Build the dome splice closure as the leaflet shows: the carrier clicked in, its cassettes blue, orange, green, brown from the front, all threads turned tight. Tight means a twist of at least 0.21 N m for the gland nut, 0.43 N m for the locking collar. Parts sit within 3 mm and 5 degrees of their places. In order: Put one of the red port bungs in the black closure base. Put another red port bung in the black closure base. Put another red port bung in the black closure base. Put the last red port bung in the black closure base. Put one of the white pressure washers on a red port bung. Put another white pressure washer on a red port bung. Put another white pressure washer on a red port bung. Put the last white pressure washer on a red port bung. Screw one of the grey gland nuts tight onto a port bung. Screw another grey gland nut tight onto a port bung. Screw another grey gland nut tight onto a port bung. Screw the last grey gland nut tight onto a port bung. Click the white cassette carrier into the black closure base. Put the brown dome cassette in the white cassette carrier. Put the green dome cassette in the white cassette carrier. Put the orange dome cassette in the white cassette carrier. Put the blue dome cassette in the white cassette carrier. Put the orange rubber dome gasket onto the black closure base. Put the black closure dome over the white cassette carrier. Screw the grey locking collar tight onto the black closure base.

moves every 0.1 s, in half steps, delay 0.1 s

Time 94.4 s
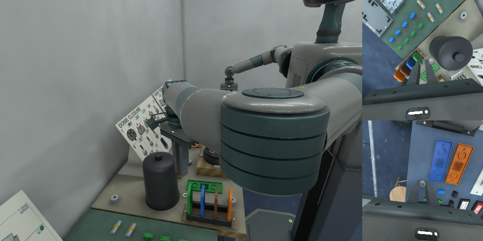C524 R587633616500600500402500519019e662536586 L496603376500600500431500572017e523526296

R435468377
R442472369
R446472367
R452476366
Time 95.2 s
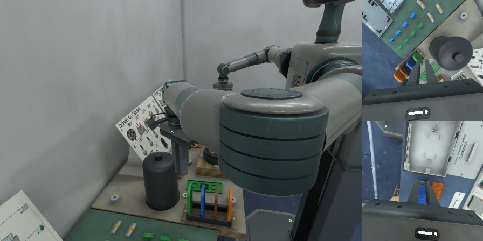C524 R568623575500600501402500519019e649536589 L496604376500600500431500572017e523526296

R460480363e401498510
R462482363e391494506
R463482361e380496501
R465484361e368494494
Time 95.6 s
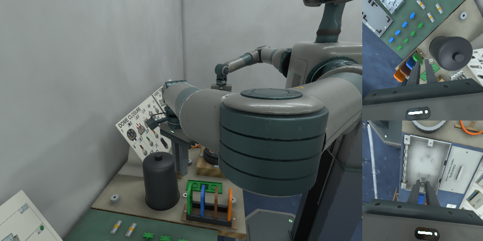C524 R560620552500600501402500519019e634536591 L496604376500600500431500572017e523526296

R465484361e361492487
R469484361
R469484359
R471486359
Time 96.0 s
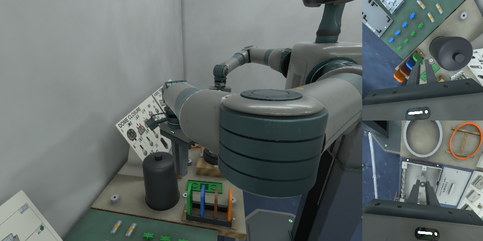C524 R554618529500600501402500519019e612535589 L496604376500600500431500572017e523526296

R471488357e340498446
R473488357e339496431
R475488358
R477488358
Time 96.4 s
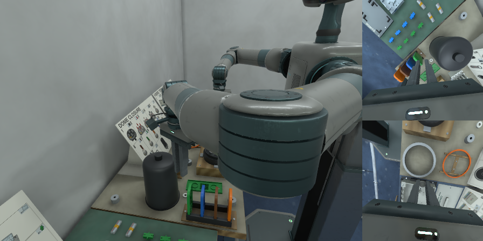C524 R548616502500600501402500519019e578535577 L496604376500600500431500572017e523526296

R479490358
R481492358e362502387
R485494358
R491496357
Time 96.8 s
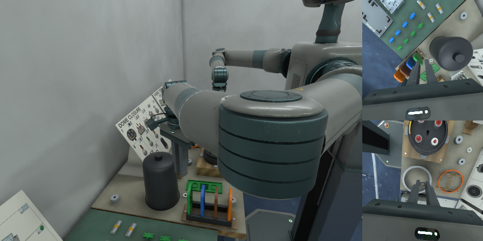C524 R545614482500600501402500519019e559535564 L496604376500600500431500572017e523526296

R497498359
R508504370
R518512391e432518390
R524520426
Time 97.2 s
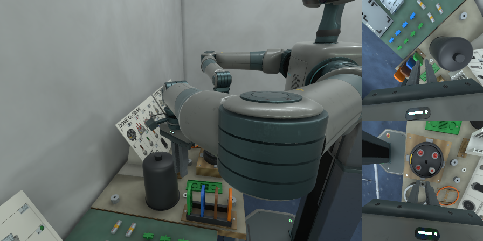C524 R543614458500600501402500519019e540537542 L496604376500600500431500572017e523526296

R523526460
R515520485
hold
R504502500
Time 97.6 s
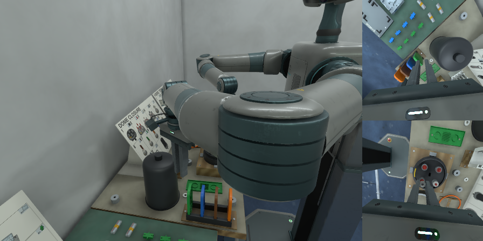C524 R546618448500600500402500519019e534540531 L496604376500600500431500572017e523526296

hold
hold
hold
hold
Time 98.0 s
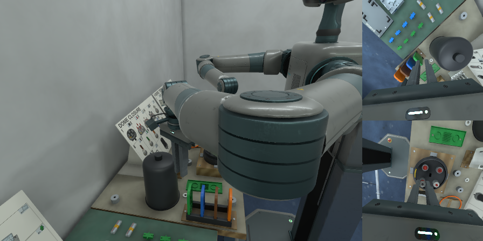C524 R547619448500600500402500519019e534541531 L496604376500600500431500572017e523526296

R504500506
hold
hold
hold
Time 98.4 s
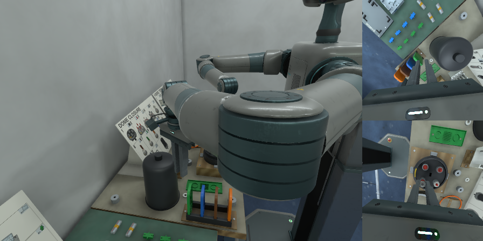C524 R547619448500600500402500519019e535541531 L496604376500600500431500572017e523526296

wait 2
R502500502
R502504502
R502508502
R502510500
R502510500
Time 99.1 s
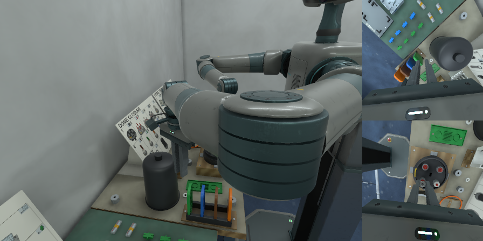C524 R547620449500600500402500519019e535541532 L496604376500600500431500572017e523526296

R502510500
R504510502
R504510502
R502510502
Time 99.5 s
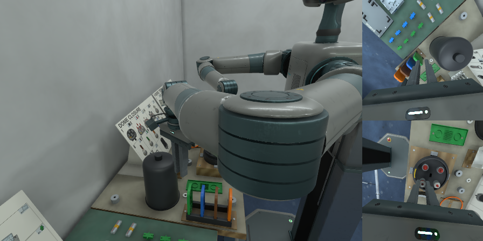C524 R547622448500600500402500519019e535543531 L496604376500600500431500572017e523526296

R502510500
R502510500
R502510500
hold
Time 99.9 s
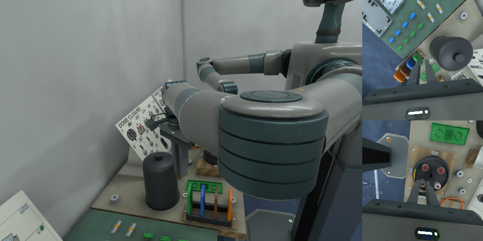C524 R547624448500600500402500519019e535545531 L496604376500600500431500572017e523526296

hold
hold
R504498502500500500511
hold
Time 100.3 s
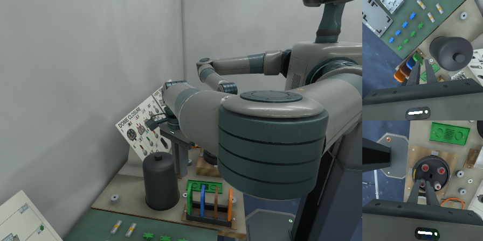C524 R547624448500600500402500519020e535545531 L496604376500600500431500572017e523526296

hold
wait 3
R500476502500506500500
R492454503500514500503
R457440507500532502500
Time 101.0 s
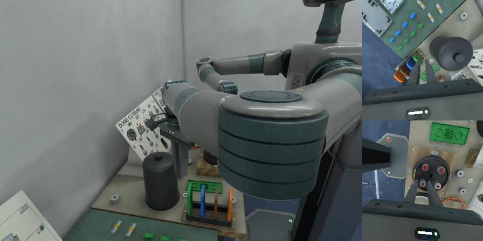C524 R547623449500600500402500521030e535545531 L496604376500600500431500572017e523526296

R423448512500546502500e507456517
R390472516500556500500
R376494519500560500500
R372516520500562500500
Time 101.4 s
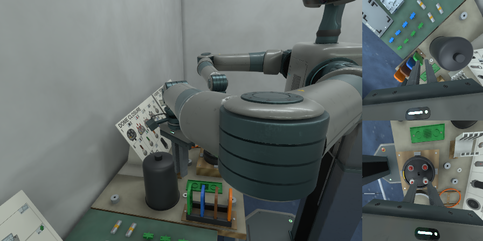C524 R534615450500600500411500545033e536538534 L496604376500600500431500572017e523526296

R374530520500562502500
R376540519500562502500
R378546519500560502500
R380552517500560502500
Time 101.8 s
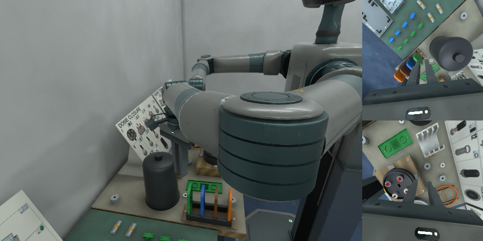C524 R509621454501600500436501576033e536543534 L496604376500600500431500572017e524526296

R386560517500560502500e487536465
R398564516500556504500
R415564513502550504500
R445560510502536504500
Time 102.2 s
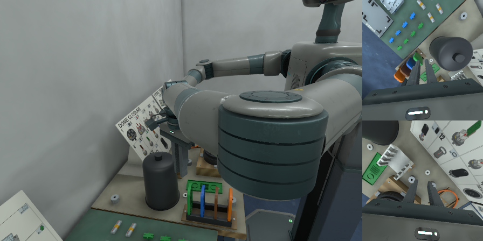C524 R493630456501600500461501592033e534547530 L496604376500600500431500572017e524526296

R471550506502524502500
R490532503500512502500
hold
R502504500
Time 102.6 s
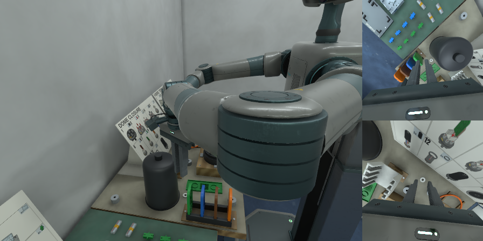C524 R487638457501600500474500597033e533552526 L496604376500600500431500572017e523526296

hold
hold
hold
R502520502
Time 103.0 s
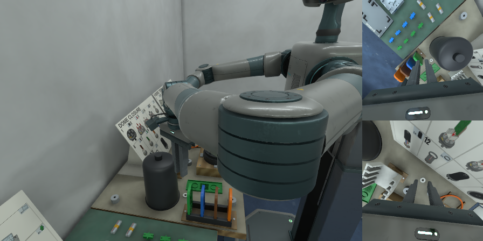C524 R487638457500600500474500597033e534553526 L496604376500600500431500572017e523526296

R500540502
R502550502
R500544500500500502500
R502532500
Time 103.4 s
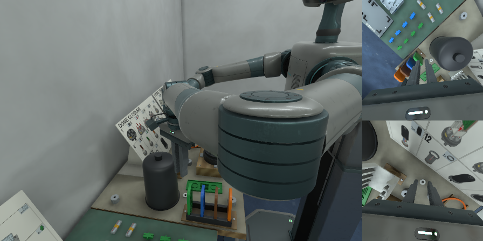C524 R487645457500600500474500597033e534557525 L496604376500600500431500572017e523526296

R502520500
R502510500
R502504500
hold
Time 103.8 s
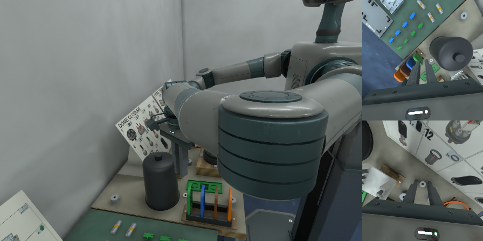C524 R487648457500600500474500597033e534558525 L496604376500600500431500572017e523526296

hold
R502498502500500500476
hold
hold
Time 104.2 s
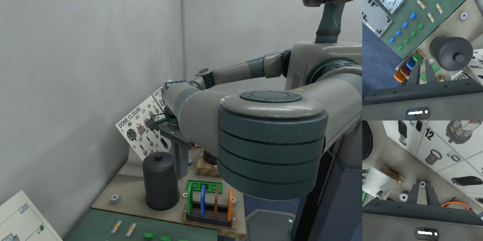C524 R487648457500600500474500597021e534559524 L496604376500600500431500572017e523526296

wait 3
R508474499500502500500
R516450497
R537420489500504500500
R564408479500506500500
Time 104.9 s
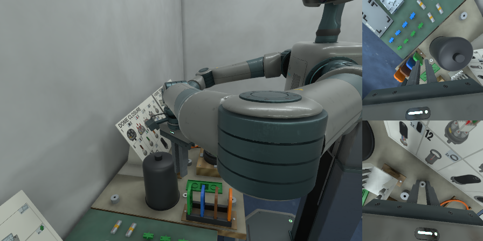C524 R488644456500600500475500597021e534555526 L496604376501600500431500572017e523526296

R587406469500508500500
R603414464500508498500
R611424460500508498500e497462508
R616434459500508498500e494466498
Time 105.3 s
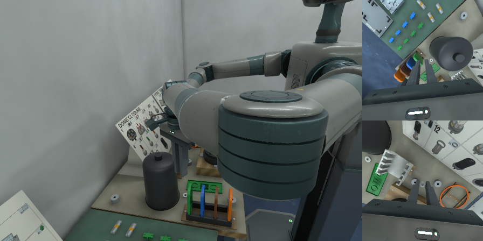C524 R500630452499600500479500598021e534549529 L496604376500600500431500572017e524526296

R620440459500508498500e491470487
R624446457500508498500e489476483
R628454456500506498500
R628462454500506498500
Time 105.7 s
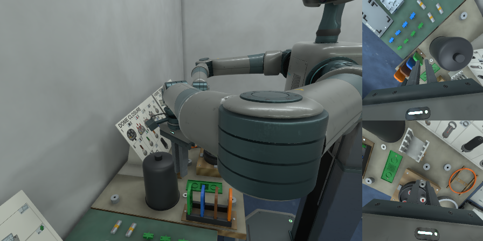C524 R519620445499600500483499599021e533544528 L496604376501600500431500572017e524526296

R620476457500506498500
R605490462500506498500
R574512474
R543526485500504498500
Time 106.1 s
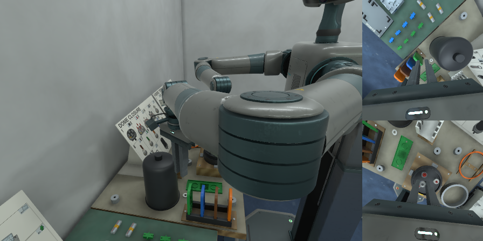C524 R538615437499600500487499599021e530543521 L496604376500600500431500572017e523526296

R518524495
R508514501498502498500
hold
hold
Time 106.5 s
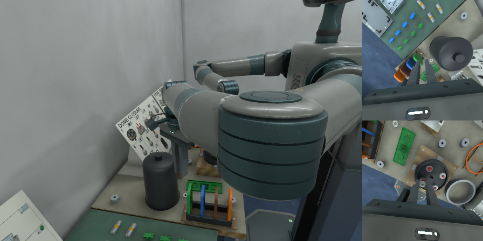C524 R544619435500600500489500599021e530547518 L496604376500600500431500572017e523526296

hold
hold
R502500500
R502502502
R504506502
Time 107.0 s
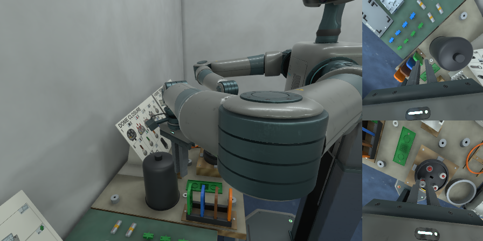C524 R544619435500600500489500599021e530547519 L496604376500600500431500572017e523526296

R504508502
R504510500500498502500
R502510500
R502510500
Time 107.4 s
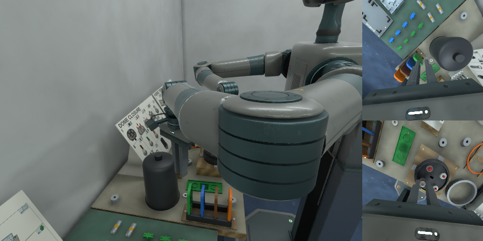C524 R544621435500600500488500599021e530548519 L496604376500600500431500572017e523526296

R502510502500500500500
R502512502
R502512502
R502510502
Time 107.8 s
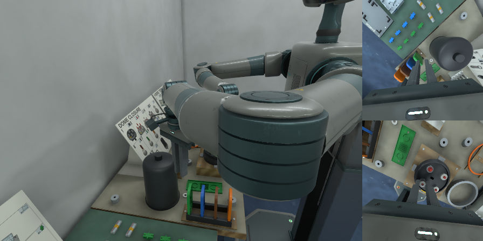C524 R544623435500600500488500599021e530550519 L496604376500600500431500572017e523526296

R502508500
R504506500e500500500
hold
hold
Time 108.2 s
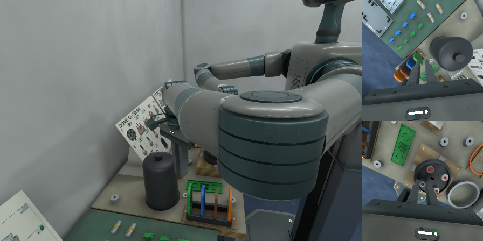C524 R544624435500600500488500599021e530551519 L496604376500600500431500572017e523526296

hold
R502498502
R502498502500500500510
R502498502500500500509
hold
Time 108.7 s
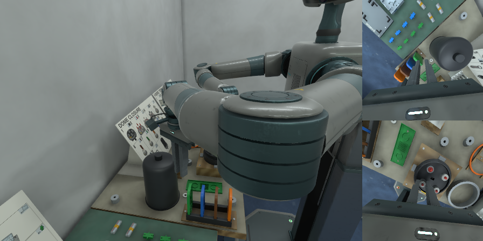C524 R544624435500600500488500599023e530550519 L496604376500600500431500572017e523526296

hold
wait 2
R502476504 L512498521
R501452512 L523500542498506502513
R495430542 L533514571495524508500
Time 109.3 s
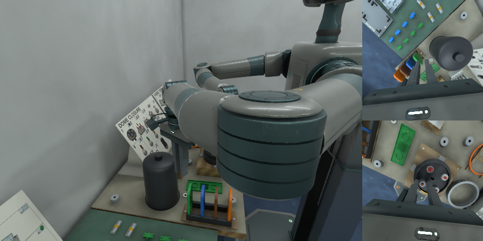C524 R544623436500600500488500599030e530550519 L496604377500600500431500572017e523526297

R488426575 L536532583491542513500e439504584
R482434607 L526562582489556515500e437518587
R481446621 L511586567489562517500e446534580
R480460627 L494606546492564519500e464552555
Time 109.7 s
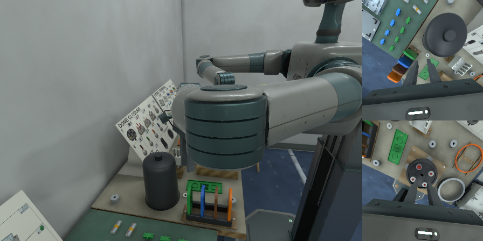C524 R541611448499600500488500599030e534541530 L501610390493600496450500587030e514526308

R478468629 L486612527494564520500
R478476631 L483608513496560520500
R480480633e597482616 L481596507499552518500
R480486633e602484608 L486576503499538514500
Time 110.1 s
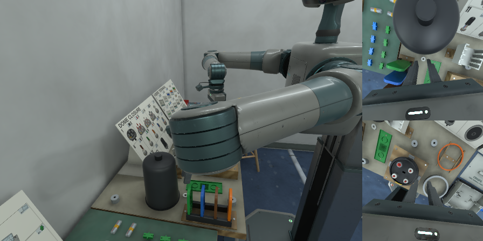C524 R537606469500600500488500599030e547536551 L499629394481598497484500599030e509535316

R480490633e603486596 L492554501499526508500
R478494633 L496530500
R478496635 L500514500
R478500635
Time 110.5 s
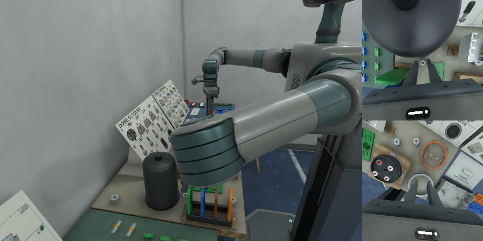C524 R533605495500600499488501599030e569534572 L497638395477597499499500600030e509542316

R478504633
R481510621
R482516605
R488522579e543506519
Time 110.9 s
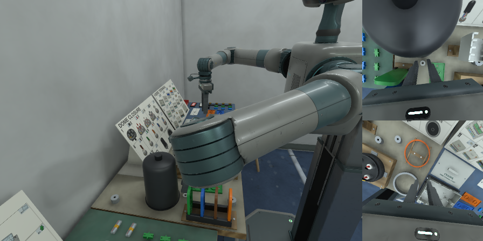C524 R530606513500600499488501599030e582535579 L497638395476597499499500600030e510542316

R492524554
R496516528
hold
hold
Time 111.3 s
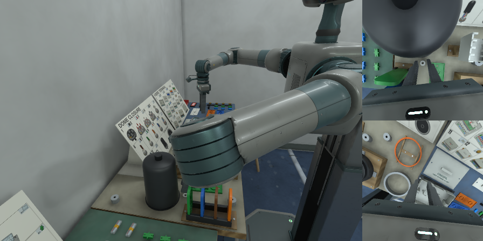C524 R528609522500600500488500599030e588536582 L497638395476597499499500600030e510542316

hold
R502498500
hold
L500508498502500502500
L500526498
L502540498
L502544498
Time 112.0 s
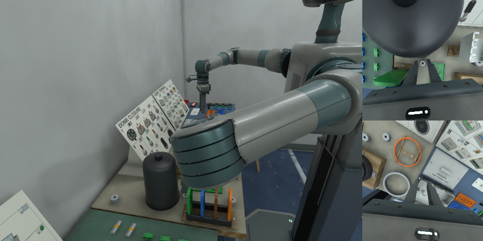C524 R528609523500600500488500599030e589536582 L497640395476597500499500600030e510543316

L502536500
L502526498
L500516498
L502508498
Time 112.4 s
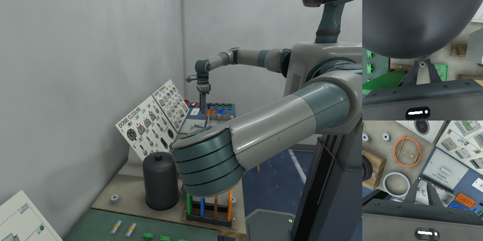C524 R528609523500600500488500599030e589536582 L497647395476597500499500600030e510548317

hold
hold
hold
L502498500500500500480
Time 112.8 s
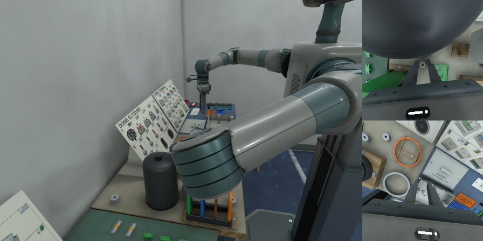C524 R528609523500600500488500599030e589536582 L497648395476597500499500600030e510548317

hold
hold
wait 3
L504476500
L508454507
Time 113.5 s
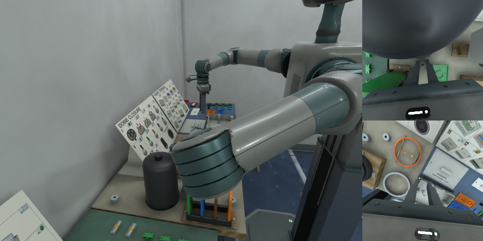C524 R528609523500600500488500599030e589536582 L497648395476597500499500600021e510548317

L522430528e484460521
L538422549
L553420570
L560424579
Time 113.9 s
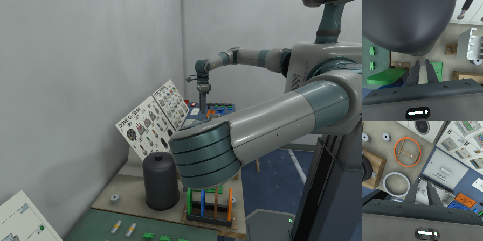C524 R528609523500600500488500599030e589536582 L499639398475597501499499600021e508543319

L564432585
L565436587
L567440587e465470614
L569442588
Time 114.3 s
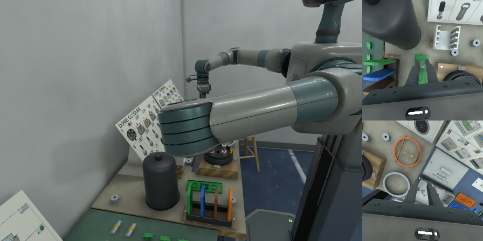C524 R528610523500600500488500599030e589536582 L509627412475597500499500600021e502539334

L571446590
L571452592
L566466585
L558482577
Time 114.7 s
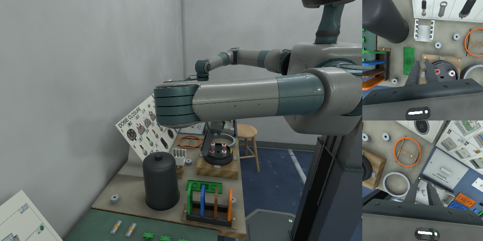C524 R528609523500600500488500599030e589536582 L521618427475597500499500600021e497534356

L542504551
L524520528
L510522507
hold
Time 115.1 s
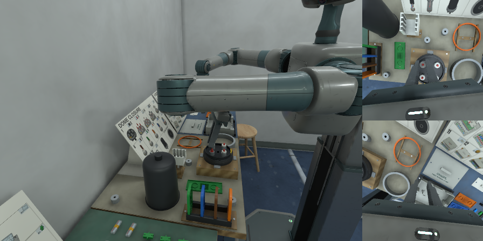C524 R528610523500600500488500599030e589536582 L529617438476597500499500600021e497535371

hold
hold
hold
hold
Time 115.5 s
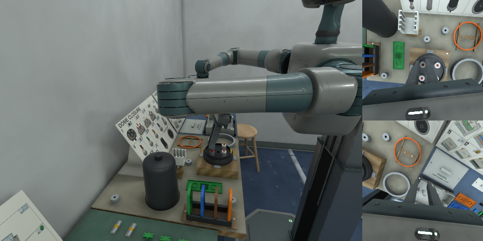C524 R528609523500600500488500599030e589536582 L529619438476597500499500600021e497537371

L504500498
L504504498
L504508498
L502512498
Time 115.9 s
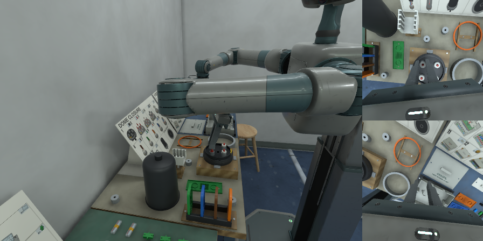C524 R528610523500600500488500599030e589536582 L529619438476597500499500600021e497537372

L502514498
L502514498
L502514498
L502512496
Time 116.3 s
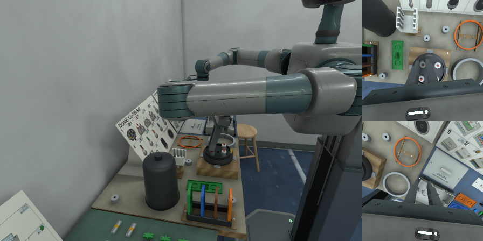C524 R528610523500600500488500599030e589536582 L529622438476597500499500600021e497539372

L502512498
L502510498
hold
hold
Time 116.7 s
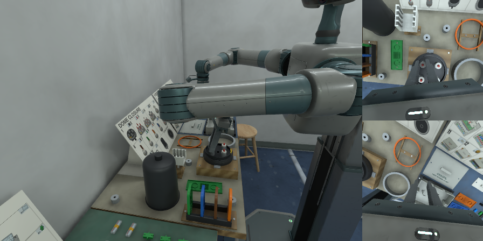C524 R528610523500600500488500599030e589536582 L529624438476597500499500600021e497541372

hold
hold
L500498498500500500510
hold
hold
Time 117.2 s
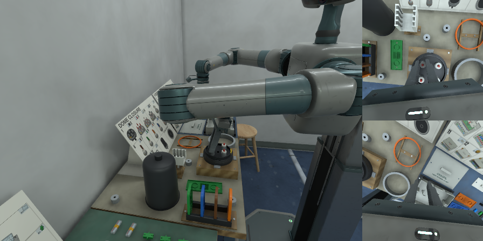C524 R528610523500600500488500599030e589536582 L529624438476597500499500600031e497541372

hold
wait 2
L500474496500496500500
L494448494500492500500
L469420480502480498500
